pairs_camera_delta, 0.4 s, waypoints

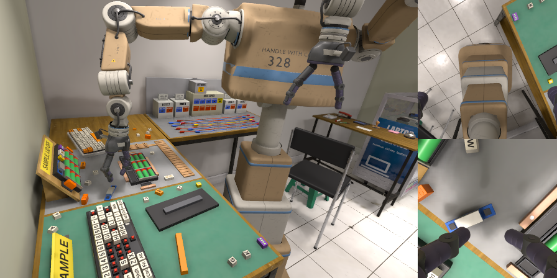R -312 120 738, -18 93 33, 34 -26 90, 37, tips 0 -27 146, 0 27 146. L 281 -99 585, -10 92 38, -99 -6 -14, 126, tips 0 75 146, 0 -74 147. Base. Camera 482, 11 -92 -38

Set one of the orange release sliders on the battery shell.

R: position x=-68 y=+27 z=-71 rotation rx=+6.9 ry=-24.8 rz=-13.9 grip=+1 thumb thumb_x=+0 thumb_y=+0 thumb_z=+0 index index_x=+0 index_y=+0 index_z=+0 | L: position x=+0 y=+0 z=+0 | base forward=+0 left=+0 turn_left=+0.0
